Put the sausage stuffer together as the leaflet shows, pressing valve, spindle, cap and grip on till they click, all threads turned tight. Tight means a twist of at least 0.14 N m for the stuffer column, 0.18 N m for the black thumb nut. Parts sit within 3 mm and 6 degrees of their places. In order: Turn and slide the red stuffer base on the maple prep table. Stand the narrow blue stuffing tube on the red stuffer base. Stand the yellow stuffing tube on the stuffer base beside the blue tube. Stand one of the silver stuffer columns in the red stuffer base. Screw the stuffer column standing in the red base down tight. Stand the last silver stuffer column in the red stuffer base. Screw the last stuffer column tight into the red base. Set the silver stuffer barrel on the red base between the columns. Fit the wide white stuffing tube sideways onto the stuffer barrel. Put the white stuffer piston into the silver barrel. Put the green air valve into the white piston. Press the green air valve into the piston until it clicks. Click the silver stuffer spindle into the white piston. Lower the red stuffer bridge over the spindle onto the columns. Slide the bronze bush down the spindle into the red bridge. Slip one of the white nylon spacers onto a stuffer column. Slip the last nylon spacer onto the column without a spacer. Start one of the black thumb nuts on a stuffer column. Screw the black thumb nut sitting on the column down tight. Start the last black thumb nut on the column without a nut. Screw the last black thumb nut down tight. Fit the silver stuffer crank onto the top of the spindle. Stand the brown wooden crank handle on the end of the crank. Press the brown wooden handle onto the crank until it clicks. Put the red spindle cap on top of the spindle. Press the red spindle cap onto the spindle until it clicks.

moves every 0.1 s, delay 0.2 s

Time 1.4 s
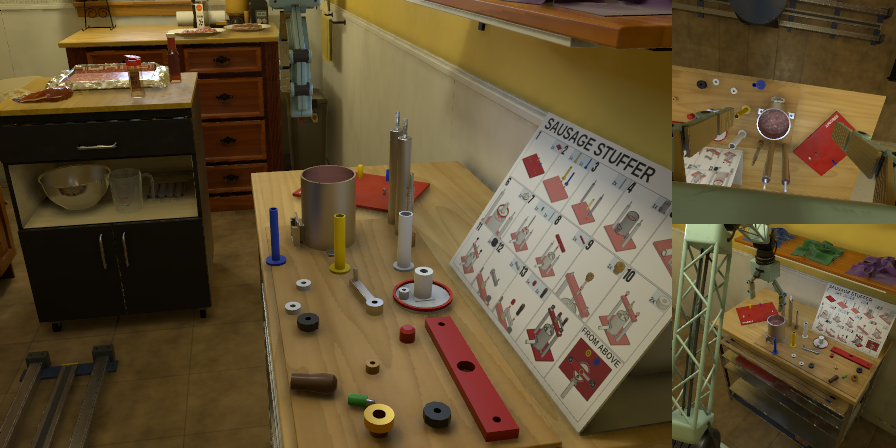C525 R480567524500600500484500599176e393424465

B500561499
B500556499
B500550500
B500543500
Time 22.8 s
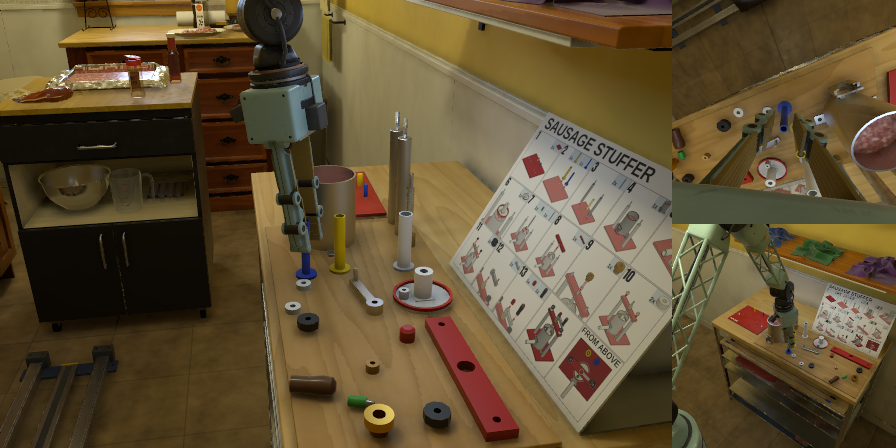C525 R486612475513599495536500593037e409430471

hold
R500500500500501500474
hold
R500500500
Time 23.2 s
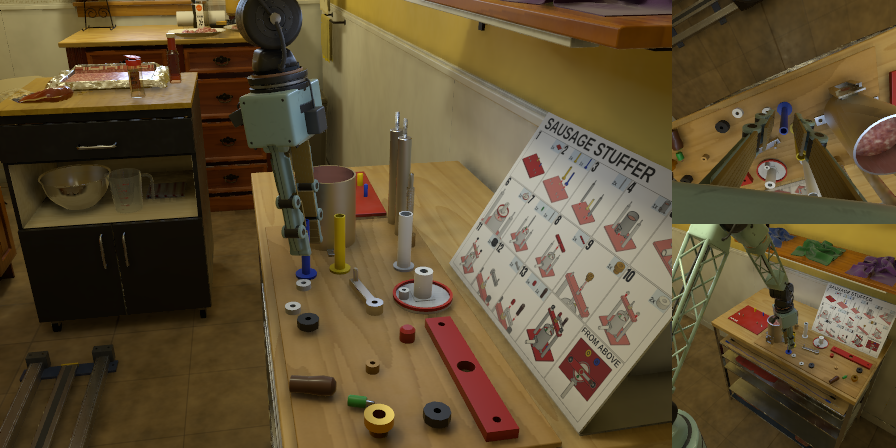C525 R486612475513599495536500593038e409430471

hold
hold
R500500500500500500496
hold
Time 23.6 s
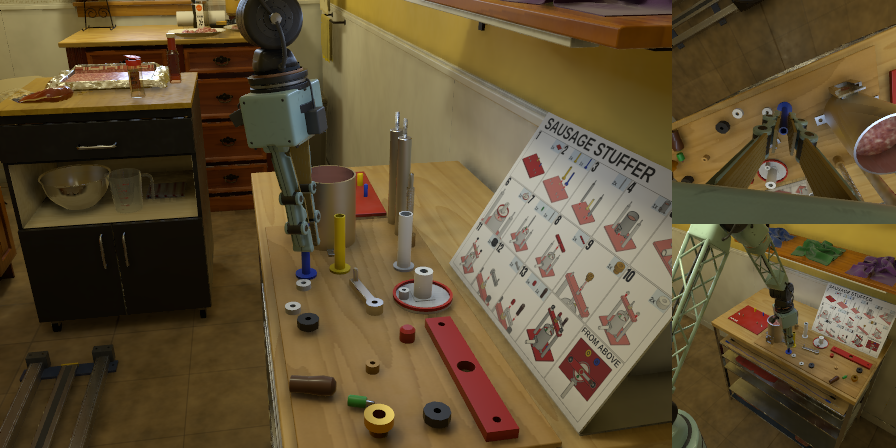C525 R486612475513599495536500593013e409430471

hold
R500499500
R500492501500499500500
R498482503500498500500
R493471513500496500500
R487464524500494501500
R481465534500493501500
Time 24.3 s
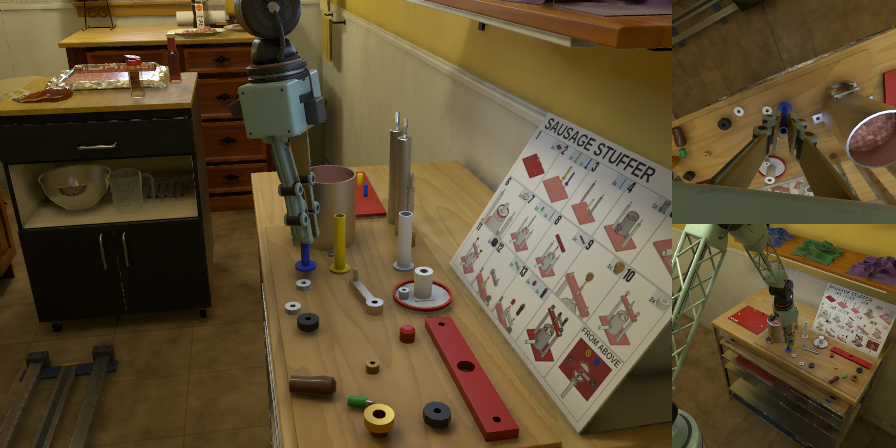C525 R485605477514599495533500594013e404426471

R478470541500491501500
R478476547501489502500
R480480550501488502500
R489485552501488502500
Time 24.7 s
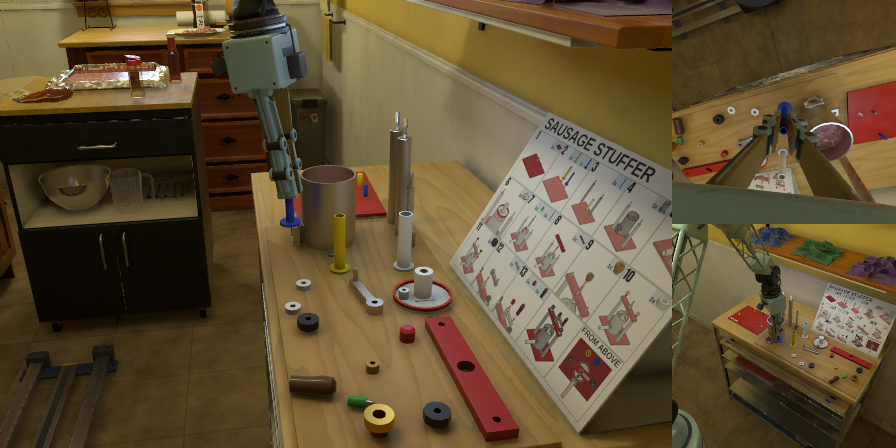C525 R476591494514599496521501598013e390418479

R499489554501487502500
R512493555502487502500
R520497553502486501500
R528501550502486500500
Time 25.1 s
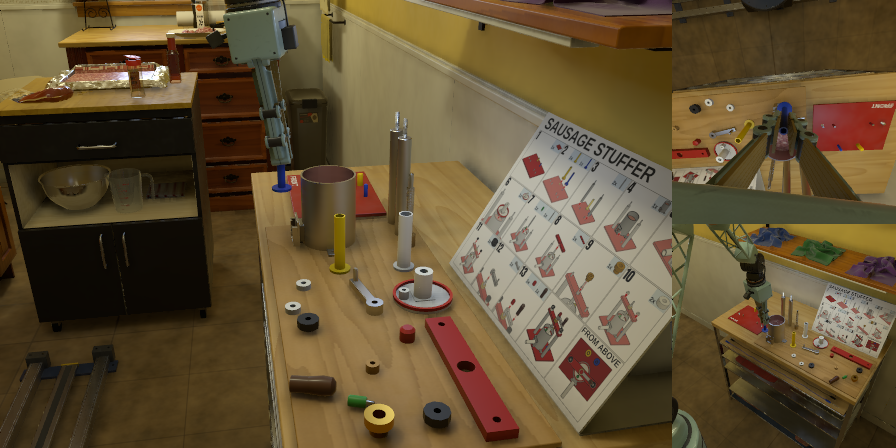C525 R476586516513599498503502600013e387418488

R534504548502486499500
R537506545502487499500
R539508543502487499500
R540509541503488498500
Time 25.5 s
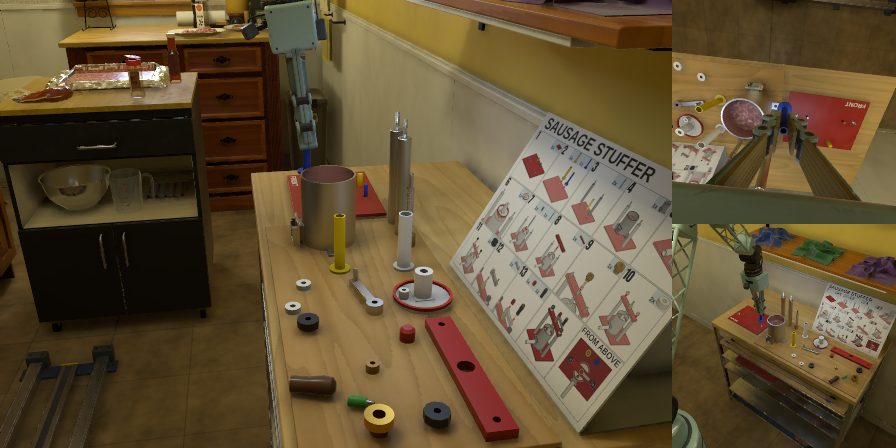C525 R491587538511599501481502598013e397427498

R541512541503489498500
R540516540502490498500
R537520538502491497500
R529524529502493497500
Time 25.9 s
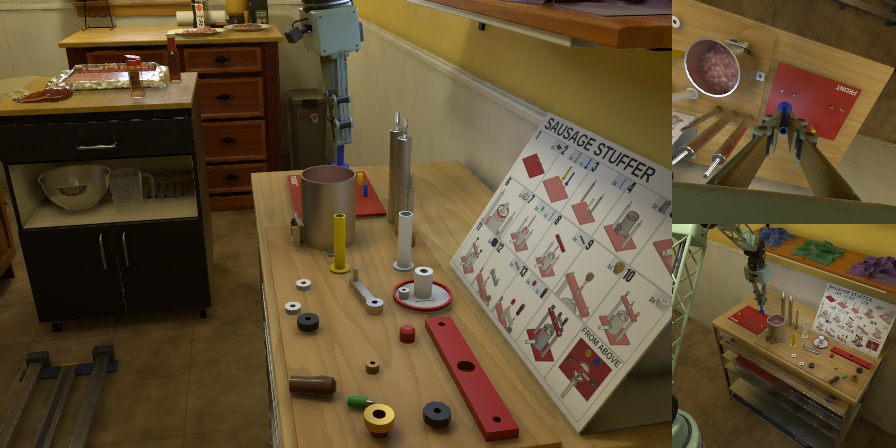C525 R506591553510599503467500594013e409440507

R520525520502495497500
R511521510502497497500
R504514504
R501508500
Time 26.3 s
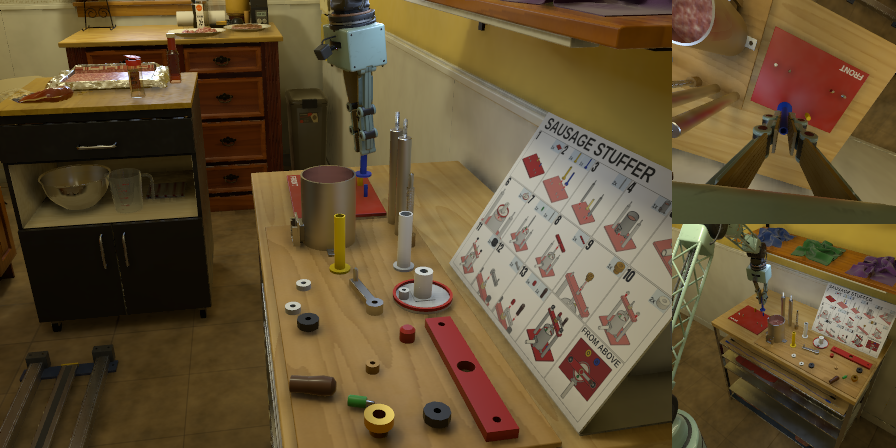C525 R515600562512599505460500591013e417450513

R500507500
hold
hold
hold
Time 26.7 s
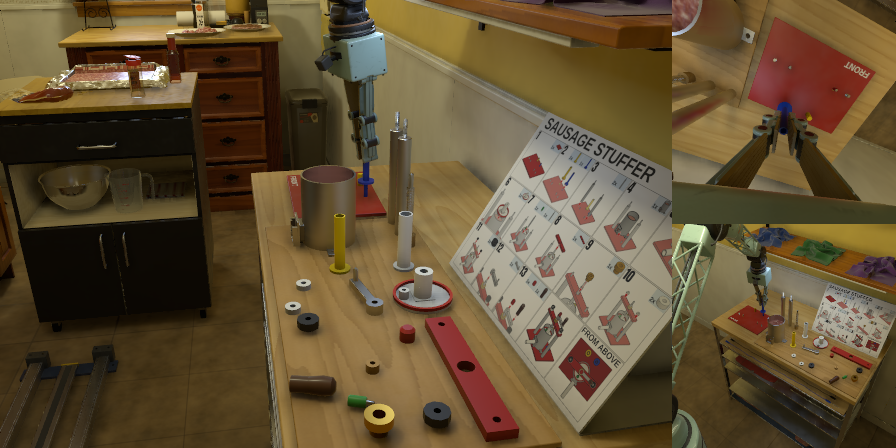C525 R515603562513599506459500591013e418451514

R500502499499500500500
R500503499
R500503500
R500503500
R500504500
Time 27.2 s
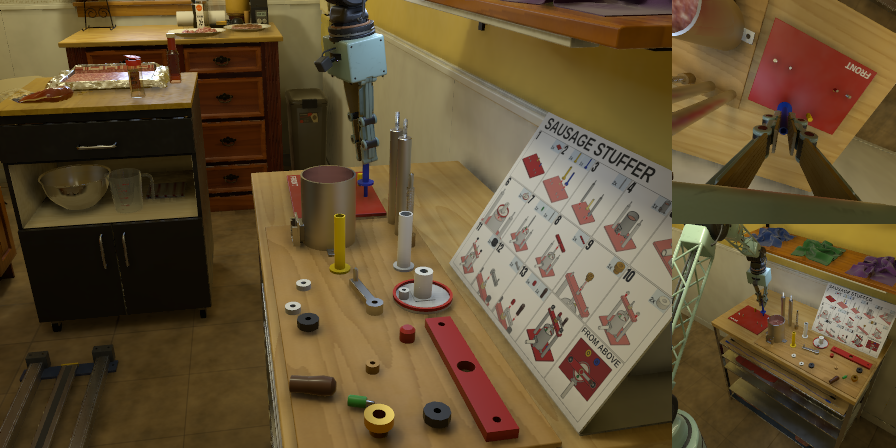C525 R515604562513599505460501591013e418452514

R500506500
R500508500
R500511500
R500512500
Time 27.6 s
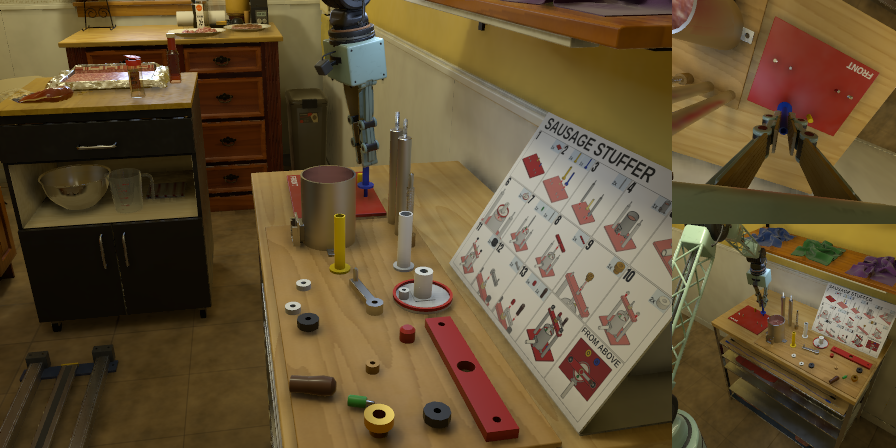C525 R515606562513599505460501591013e419453514

R500511500
R500508500
R500505500
hold
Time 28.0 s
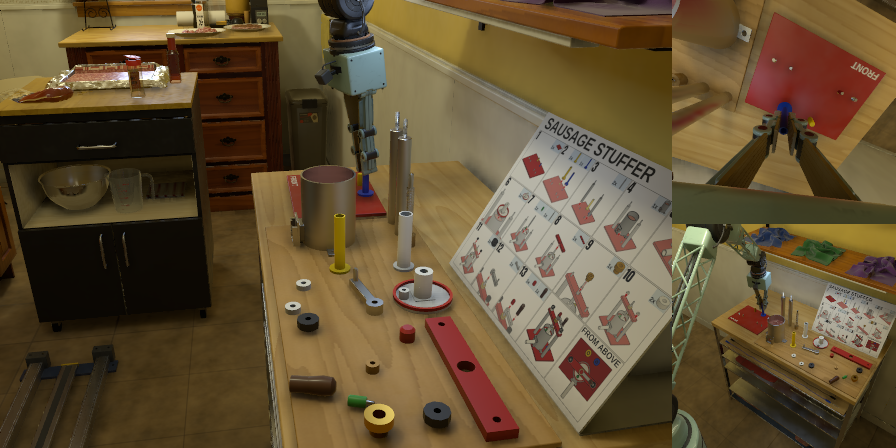C525 R515611562513599505460501591013e421455515

hold
R500501500500500500513
hold
hold
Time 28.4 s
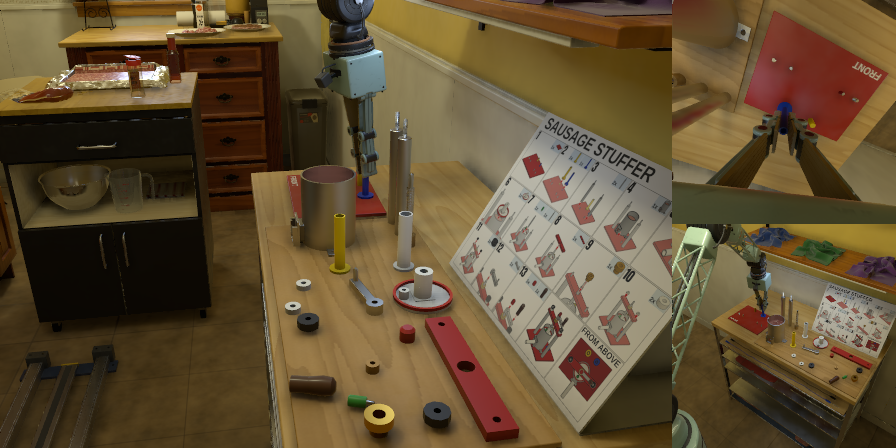C525 R515611562513599505459501591013e421455515

hold
R500496500
R499488499
R497476499
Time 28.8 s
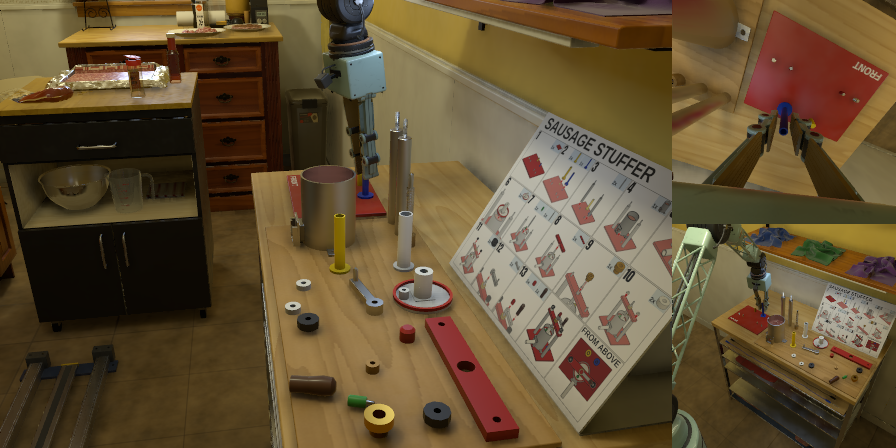C525 R515611562513599505460501591027e420455515

R495465498
R494460495500500500514
R493461489500502501500
R492468477499504501500
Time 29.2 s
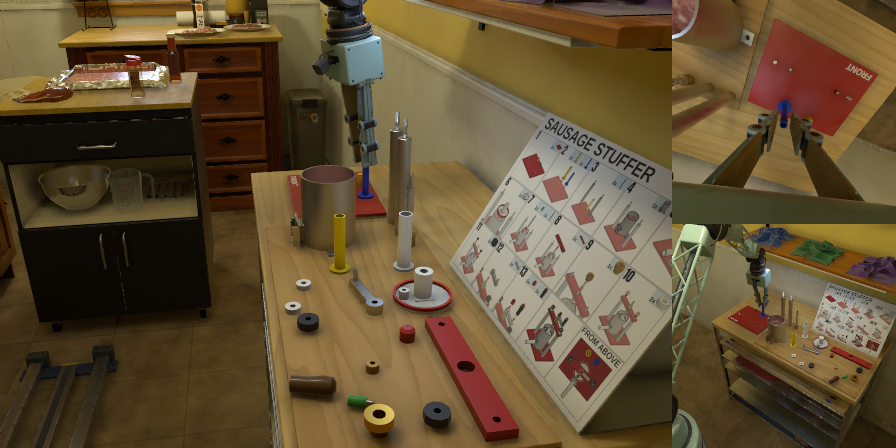C525 R513598561514599505460501591027e415447512

R491476463499506501500
R490484452500508501500
R490490447500509501500
R490494447500510501500
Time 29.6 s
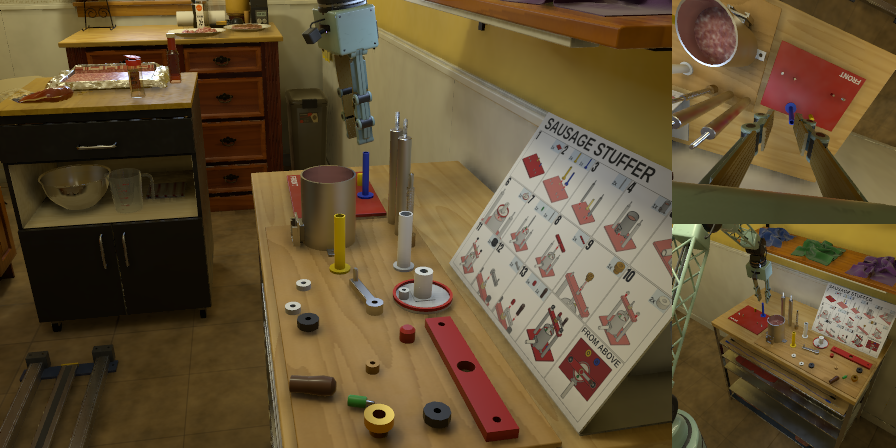C525 R510587549514599504466501594041e408437503

R490497446499511502500
R491498446499511502500
R491500446499511501500
R490500446499511501500
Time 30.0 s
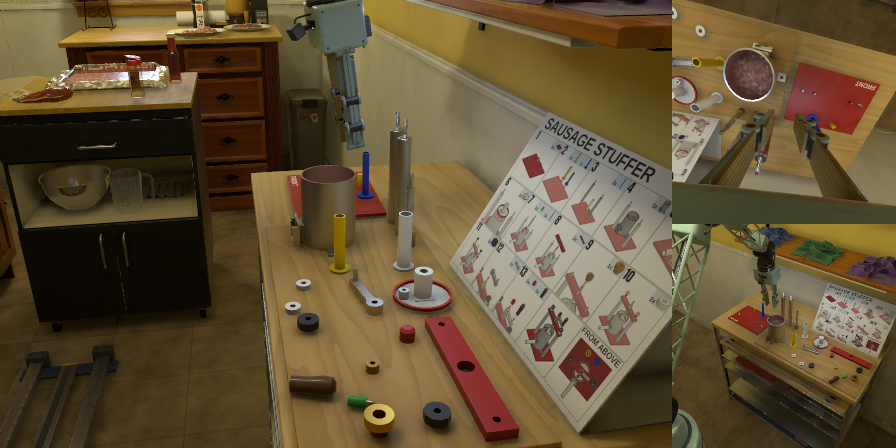C525 R505585527514599504480499598041e404430491

R491501446498511501500
R492503446498511501500
R492505447498510501500
R493510449499509501500
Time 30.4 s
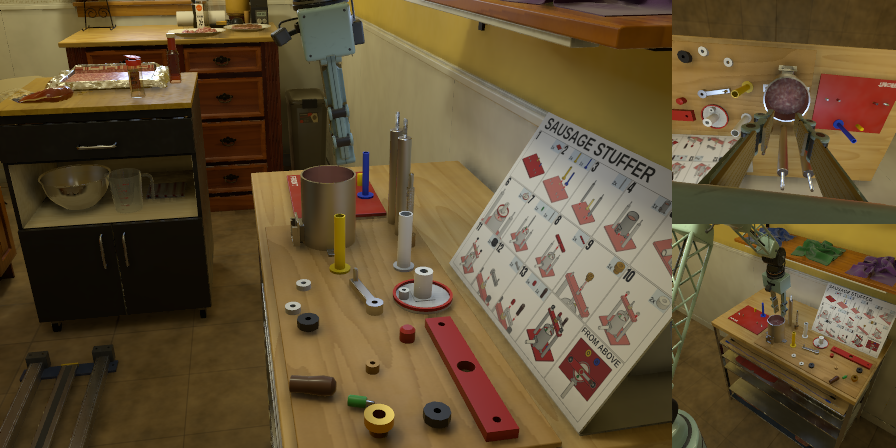C525 R500585501514599501498499600041e401425480

R495516453499508500500
R497520464498506500500
R499519481
R501514494498501500500
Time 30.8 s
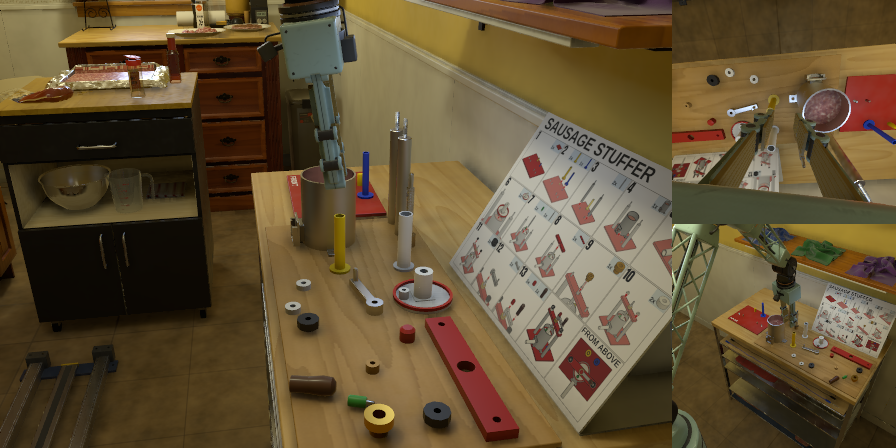C525 R498590483514599500508498600041e402425470

R501510499
R500505500
hold
R500500500
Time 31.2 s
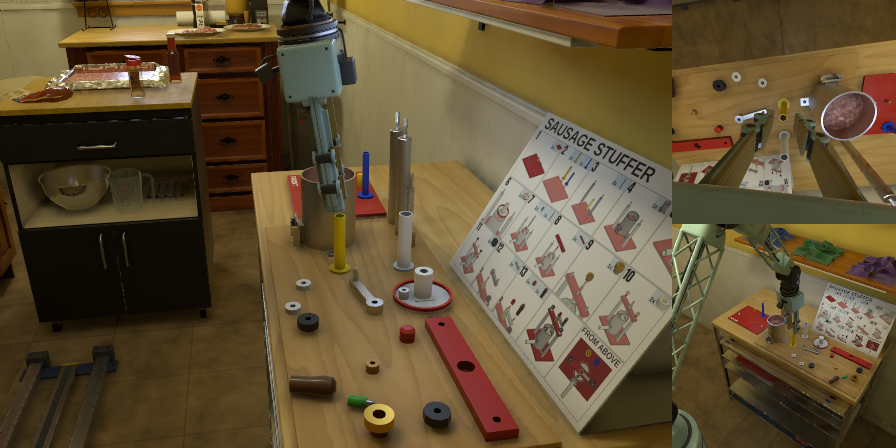C525 R498595480514599499510500600041e405427470

hold
hold
R501509499
R503520499
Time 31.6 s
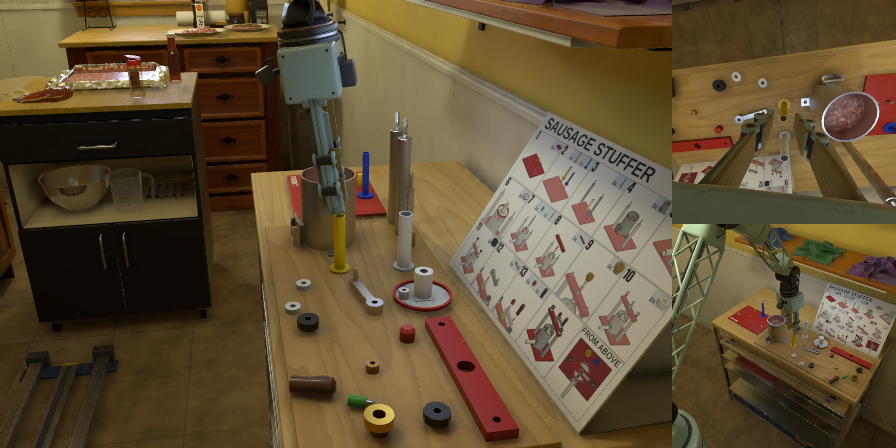C525 R498596480514599498510500600041e405427471

R505532499500501501500
R505535499
R504529499
R503518500
